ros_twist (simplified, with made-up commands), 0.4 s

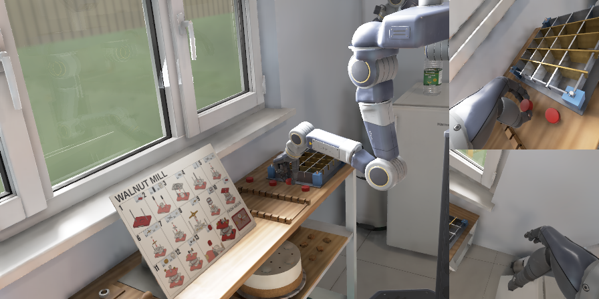R 459 -374 422, 0 0 -100, 100 0 0, 96, tips 15 -12 123, 21 106 124, 4 106 125, -13 107 122, -28 104 102. L 435 183 40, 0 0 -100, -97 26 0, 22, tips 15 -29 124, 24 -65 125, 6 -66 125, -10 -41 57, -22 -41 52. Base. Camera -590 1290 706, 74 -59 -33, -65 -75 -10

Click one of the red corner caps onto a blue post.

right_twist: {linear: {x: 0.001, y: 0.000, z: 0.000}, angular: {x: 0.00, y: 0.00, z: 0.00}}
right_gripper: {position: 0.096}
right_thumb: {thumb_x: 0.000, thumb_y: 0.000, thumb_z: 0.000}
right_index: {index_x: 0.000, index_y: 0.000, index_z: 0.000}
right_middle: {middle_x: 0.000, middle_y: 0.000, middle_z: 0.000}
right_ring: {ring_x: 0.000, ring_y: 0.000, ring_z: 0.000}
right_little: {little_x: 0.000, little_y: 0.000, little_z: 0.000}
left_twist: {linear: {x: 0.104, y: -0.154, z: 0.099}, angular: {x: -0.01, y: 0.01, z: 0.06}}
left_gripper: {position: 0.007}
left_thumb: {thumb_x: 0.000, thumb_y: 0.000, thumb_z: 0.000}
left_index: {index_x: 0.000, index_y: 0.000, index_z: 0.000}
left_middle: {middle_x: 0.000, middle_y: 0.000, middle_z: 0.000}
left_ring: {ring_x: -0.001, ring_y: -0.003, ring_z: -0.002}
left_little: {little_x: 0.000, little_y: 0.000, little_z: 0.000}
cmd_vel: {linear: {x: 0.000, y: 0.000}, angular: {z: 0.000}}
